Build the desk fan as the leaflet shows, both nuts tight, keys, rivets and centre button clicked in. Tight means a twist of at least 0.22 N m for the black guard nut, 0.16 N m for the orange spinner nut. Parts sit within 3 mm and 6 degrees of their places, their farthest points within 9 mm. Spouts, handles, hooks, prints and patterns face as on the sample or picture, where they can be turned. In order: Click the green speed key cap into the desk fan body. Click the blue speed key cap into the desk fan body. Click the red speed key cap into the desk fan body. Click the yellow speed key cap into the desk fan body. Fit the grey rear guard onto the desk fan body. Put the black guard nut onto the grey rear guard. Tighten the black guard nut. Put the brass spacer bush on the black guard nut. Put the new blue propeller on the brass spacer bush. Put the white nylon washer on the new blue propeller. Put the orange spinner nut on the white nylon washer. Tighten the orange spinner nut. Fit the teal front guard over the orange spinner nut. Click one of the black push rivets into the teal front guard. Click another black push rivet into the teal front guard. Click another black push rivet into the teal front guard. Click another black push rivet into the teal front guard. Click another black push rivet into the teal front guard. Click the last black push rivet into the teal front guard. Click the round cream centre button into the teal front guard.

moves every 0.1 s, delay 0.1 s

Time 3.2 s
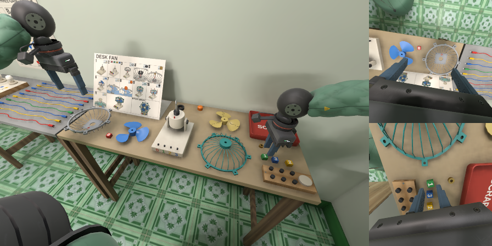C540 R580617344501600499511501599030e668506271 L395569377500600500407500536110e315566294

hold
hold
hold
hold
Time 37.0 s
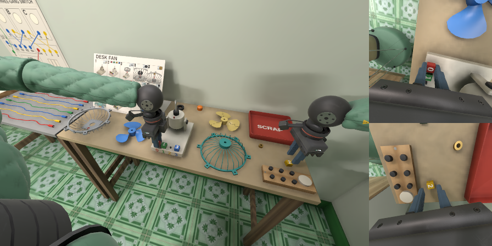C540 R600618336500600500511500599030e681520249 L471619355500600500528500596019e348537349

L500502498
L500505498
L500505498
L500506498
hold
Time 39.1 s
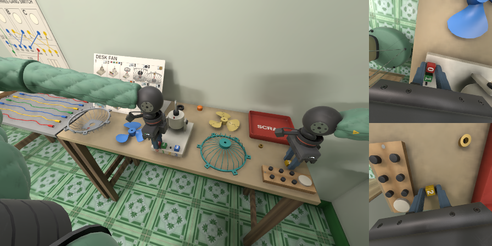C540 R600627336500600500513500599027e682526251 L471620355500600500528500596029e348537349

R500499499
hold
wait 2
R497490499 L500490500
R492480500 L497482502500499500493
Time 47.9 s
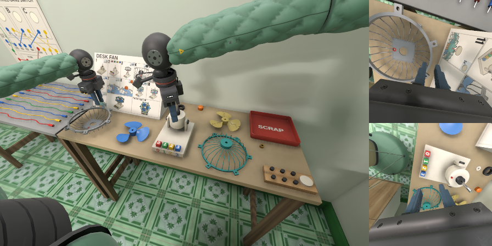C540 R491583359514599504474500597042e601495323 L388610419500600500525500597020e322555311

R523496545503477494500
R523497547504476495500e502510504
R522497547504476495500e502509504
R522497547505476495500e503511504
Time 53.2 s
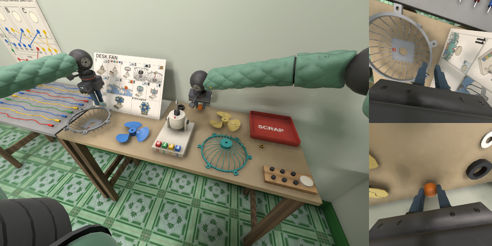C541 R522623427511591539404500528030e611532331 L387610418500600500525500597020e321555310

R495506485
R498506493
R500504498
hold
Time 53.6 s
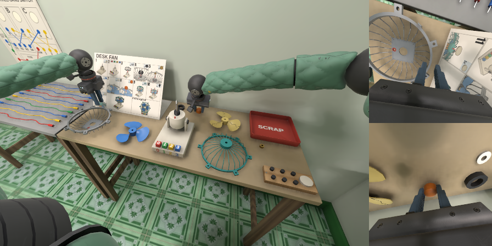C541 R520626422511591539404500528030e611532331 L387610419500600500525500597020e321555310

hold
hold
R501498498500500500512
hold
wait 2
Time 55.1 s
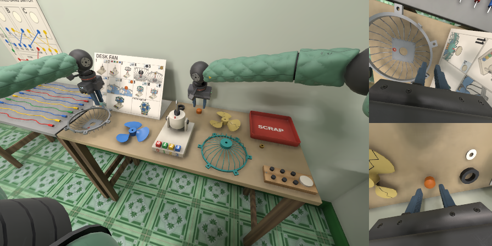C541 R520617422505598517404500528042e611533332 L387610419500600500525500597020e321555310

R500493498
hold
R500497498500500500500
hold
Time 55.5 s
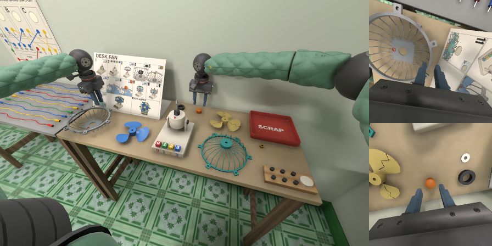C541 R520615421500600500404500528042e609536333 L387610418500600500525500597020e321555309

hold
hold
R501499499
R501499499
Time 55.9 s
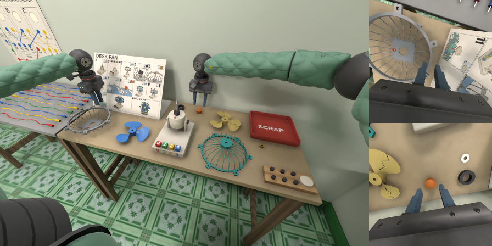C541 R520615421500600500404500528042e609536333 L387610418500600500525500597020e321555310

hold
hold
R500499499 L501503499
L501507498
L500510498
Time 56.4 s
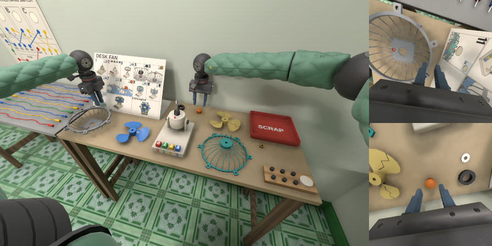C541 R520615422500600500404500528042e609536333 L388611418500600500525500597020e321555310

R501498499 L500512498
L500511498
L501508499
L501506499
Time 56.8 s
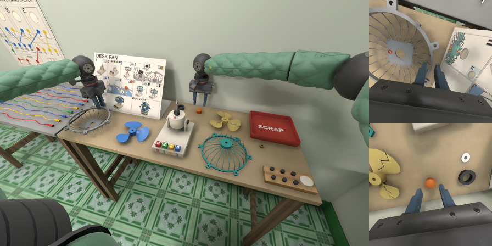C541 R520615422500600500404500528042e609536333 L387617418500600500525500597020e321555310

L500503499
L500500499
hold
L501498499500500500480
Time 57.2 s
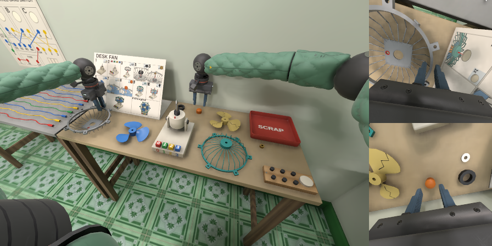C541 R520615422500600500404500528042e609536333 L387619418500600500525500597020e321555310

hold
hold
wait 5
L501497498
hold
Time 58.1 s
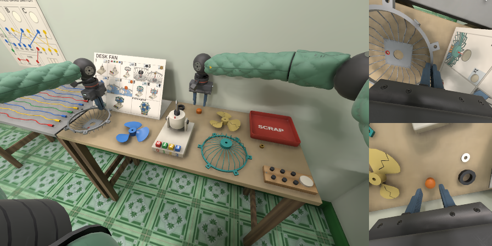C541 R520615422500600500404500528042e609536333 L387619418500600500525500597004e321555310

hold
hold
R504495490 L504489498
R509490480 L511479497
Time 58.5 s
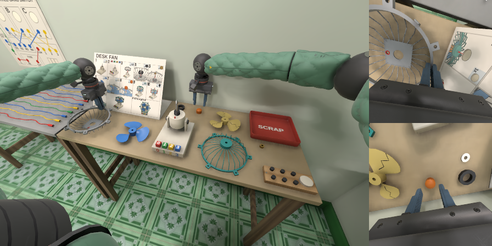C541 R520615421500600500404500528042e609536333 L388619418500600500525500597004e321555310

R516483467e522487488 L525470495
R521479456 L539465494
R524475449 L550463492
R525474447 L553466492e518478530
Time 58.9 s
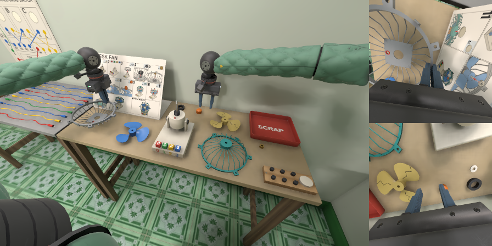C541 R527608405500600500404500528042e621530326 L401606416500600500525500597004e323552314

R524472447 L554468493500501500500
R525472446 L557466492
R525471446e533482469 L558468491
R525471446e530482468 L557471491
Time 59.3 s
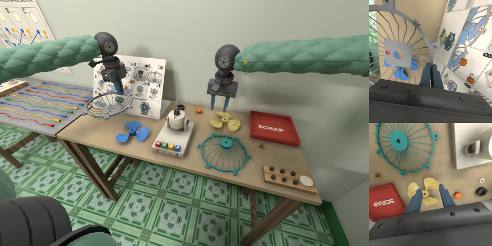C541 R537596383500600501404500528042e638521312 L424592413500600500526500597004e330543326

R525470445e530485466 L558471492
R525471445e530488464 L558472491500501500500e534470535
R525471446e528489463 L559473491e536470534
R525472446e527490462 L559475491e539472533
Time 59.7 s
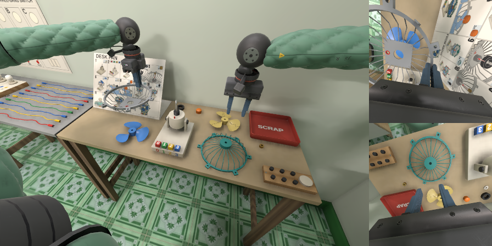C541 R548584359500600501404500528042e653513295 L450580410499600501526500596004e342531339

R524473447 L559477492e542473533
R523474448 L559479492499501499500e544475532
R521478453 L560483491e547477531
R517482462 L558488491e548480529
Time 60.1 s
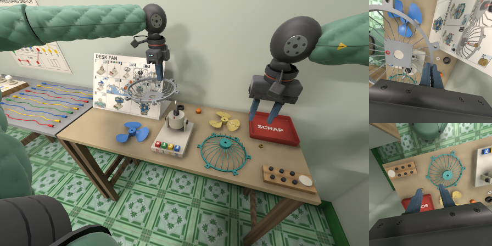C540 R558573337500600501404499528042e665508275 L476571407500600500527500596004e358519353

R512487474 L550497493e542487525
R507492484 L538507494e534496521
R503497492 L521520496e521504515
R500498497500500499500 L508527498500501500500e511509510
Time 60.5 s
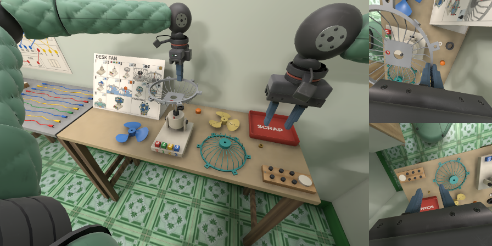C540 R562569327500600500404500528042e670507265 L495572404500600500527500596004e374512363

L501524499e506510507
L499515499
L500506498
hold
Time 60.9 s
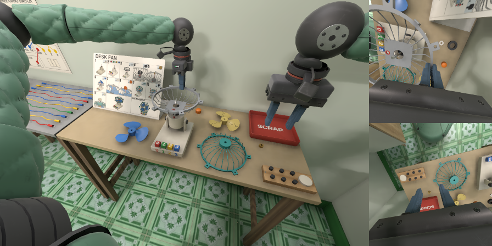C541 R562568327500600500404500528042e670506264 L496582404500600500528500596004e377515364

hold
R501499499
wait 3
L500499499
hold
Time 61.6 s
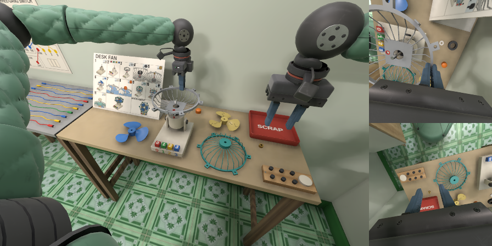C540 R562569327500600500404500528042e670506264 L496582404500600500528500596004e376515365

hold
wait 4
L499502498
L499506497
L499507498
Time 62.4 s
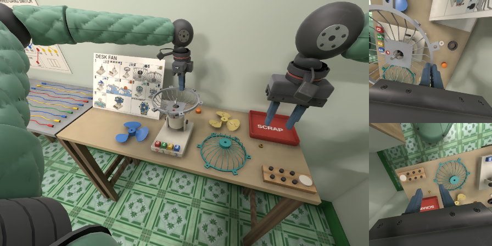C540 R562569327500600500404500528042e670506264 L496583404500600500528500596004e376515365

L500506499
L501505499
L501504498
L500504498
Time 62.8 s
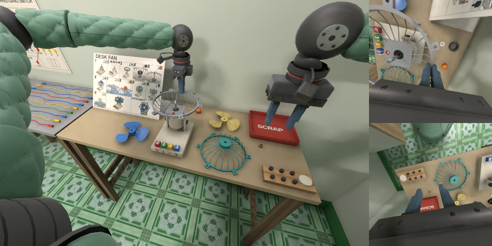C540 R562569327500600500404500528042e670506264 L496586404500600500528500596004e376517365

L500505499
L500505499
L500504499
L500503499
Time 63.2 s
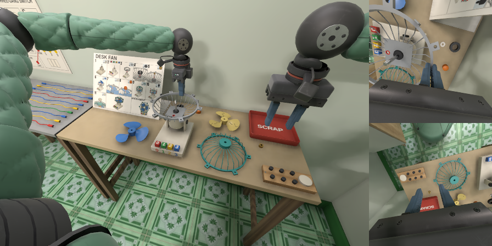C540 R562569327500600500404500528042e670506264 L496589404500600500528500596004e376518365

L501502498e507499504
L501502498
L500501499
L500500499
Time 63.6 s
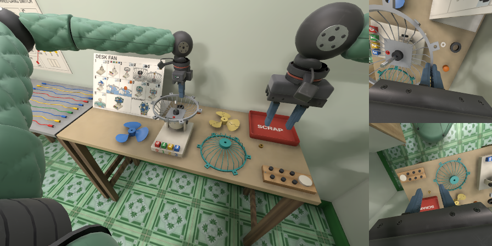C540 R562569327500600500404500528042e670506264 L496591404500600500528500596004e376518366

hold
hold
L501498499501500500516
hold
L500498498500500500500
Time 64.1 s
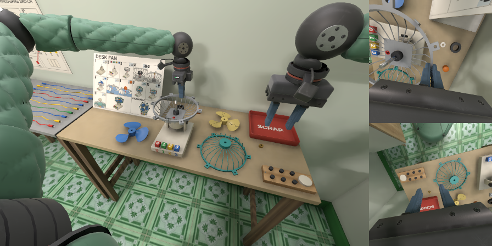C540 R562569327500600500404500528042e670506264 L496592404500600500528500596010e376519366

hold
R497498503 L500493499
R492497512500501500500 L500483499
R484497523500502500515 L492475497
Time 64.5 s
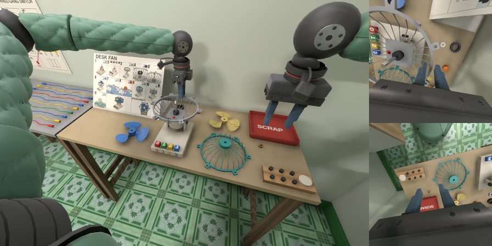C540 R561569329500600500404500528042e670506265 L496590404500600500528500596020e376518366

R475498536500503500500e475496540 L479471493e485495489
R468499546500503500500e468496548 L463472489e471499480
R465501549501504500500e465499550 L449477485e460508473
R464504551501504500500e462502550 L441482483e454515468
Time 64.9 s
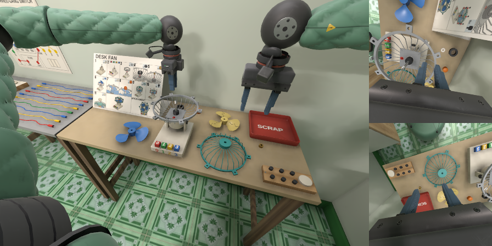C541 R550568346501600499405501532057e659503280 L484578401500600500528500596020e367517359

R464505552501504501500e459504549 L438487482e453520465
R465507552501504501500e459507546 L439491482e455524464
R466510552501504500500e457510545 L440492481e458528462
R467512550501504500500e456512542 L440493482e460531461
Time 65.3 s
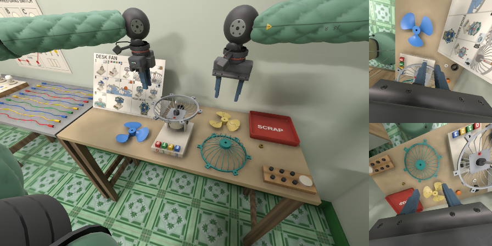C541 R534572370500600499408501538057e643504300 L457574393501600500528499596020e345526342

R467514550501504501500e455514540 L439494482e464533459
R467516550501503501500e454517539 L439495481
R467517549501503500500e451520538 L439495482
R468520549501504500500e450522536 L439495482
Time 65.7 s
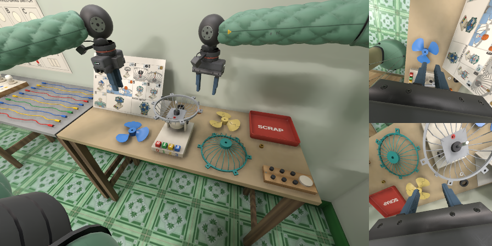C541 R520579392500600499410500543057e625508317 L430572386501600500528500596020e328541321

R468523549501504500500e448525534 L438494482
R469526547501503500500e447527531 L444494484
R470531545501503500500 L453494485
R473535542501503500500 L465494489
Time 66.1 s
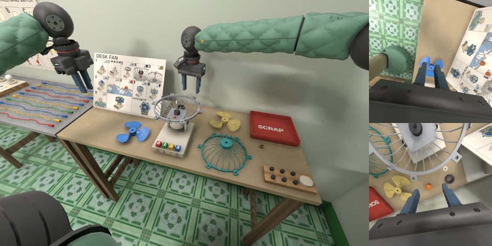C541 R506590414501600499412501548057e604517331 L405570379501600500528499596020e318559302

R476541538501503501500 L477495493
R482542529 L489496496
R488541520501502500500 L497497497
R493533511
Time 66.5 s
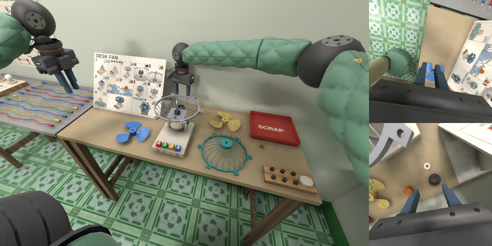C541 R496608429500600499414501551057e586531339 L396569376500600500528500596020e316566294

R497522503
R501511500
hold
hold
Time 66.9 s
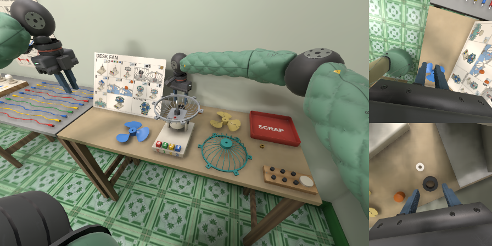C541 R494617431500600500415501552057e582538341 L396569376500600500528500596020e316566294

hold
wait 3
R501498498 L502498499
hold
hold
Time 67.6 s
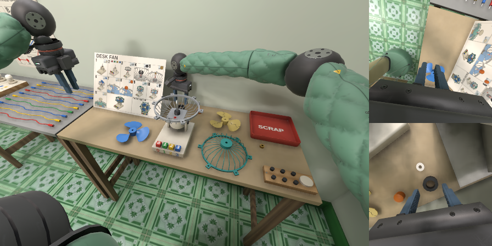C541 R495617431500600500415500552057e582538341 L396569376500600500528500596020e316566294

hold
hold
R500498498
hold
hold
R501498499
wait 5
R500502499501499500500
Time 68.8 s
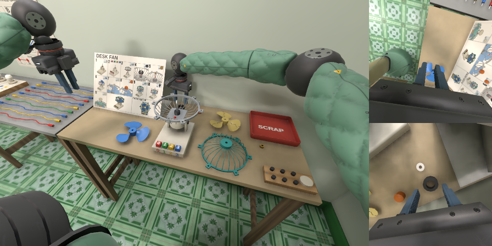C541 R494617431500600500415500552057e582538341 L396569376500600500528500596020e316566294

R500507499501497500500
R501510498500496500500
R501512498500497500500
R500511499e489511503
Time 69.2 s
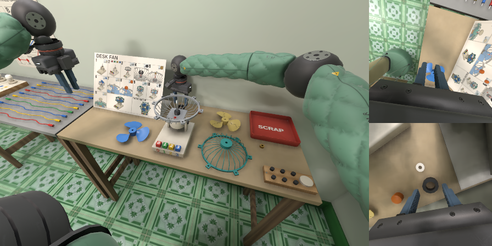C541 R494620431500600500413500549057e582540342 L396569376500600500528500596020e316566294

R500510499e489511503
R501506499e491509502
R501504498
hold
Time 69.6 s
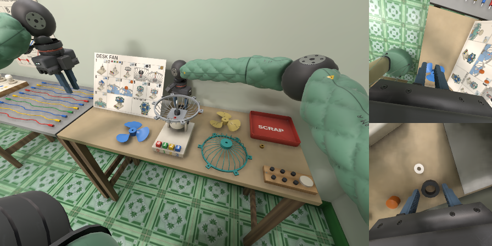C541 R494625431500600500412500548057e581541342 L396569376500600500528500596020e316566294

hold
R500498499500500500460
R500498499500500500460
R501498499500500500460
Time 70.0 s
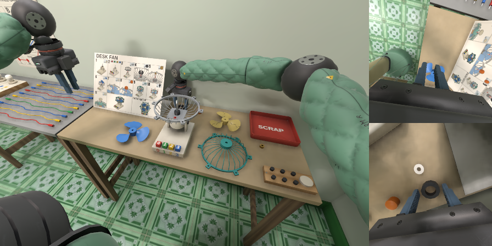C541 R494626431500600500412500548055e581542342 L396569376500600500528500596020e316566294

R501498499500500500460
R501498499500500500490
R500498498500500500490
R500498498500500500490
hold
R501498499
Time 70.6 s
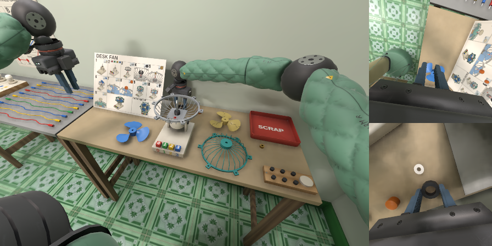C541 R494626431501600500412501548043e581542342 L396569376500600500528500596020e316566294

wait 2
R501488498
R500476498501499501500
R500461496501498501500
R501450492500496500500
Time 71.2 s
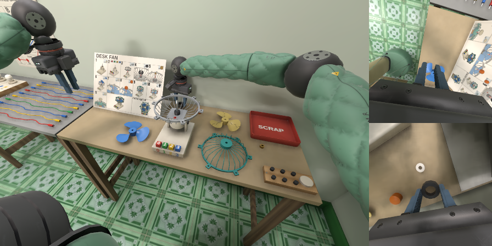C541 R494619431500600501412500547043e582539341 L396569376500600500528500596020e316566294

R500442486499493500500
R500441479499489500500
R499443471500484500500e508471492
R499448463500480500500
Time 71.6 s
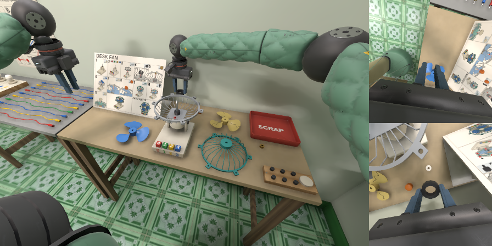C541 R494595424500600500406500535043e586527339 L396569376500600500528500596020e316566294

R498455454500475500500
R498463448499471500500
R497474445499468500500
R497484443499467500500
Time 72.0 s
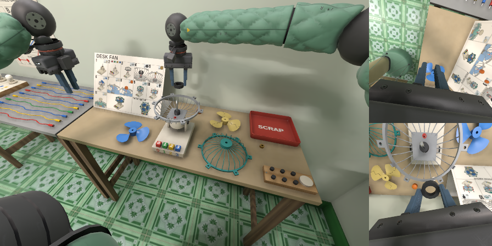C541 R493577404500600501400500496043e597514333 L396569377500600500528500596020e316566295

R498494447499470500500e514500495
R498503458499477500500
R498508472499485500500
R500509486500492500500
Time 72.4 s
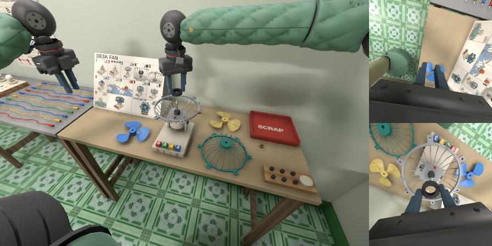C540 R491575385500600501409500459043e605512329 L396569377500600500528500596020e316566295

R500505494
hold
hold
hold
hold
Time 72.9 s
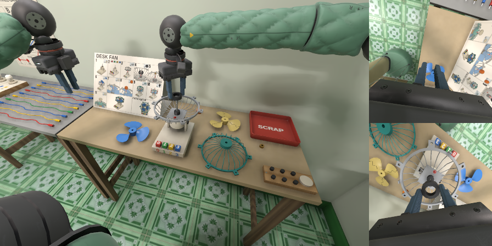C540 R491578382500600500412500452043e607514329 L396569377500600500528500596020e316566295

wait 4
R500499498
hold
R501499499
hold
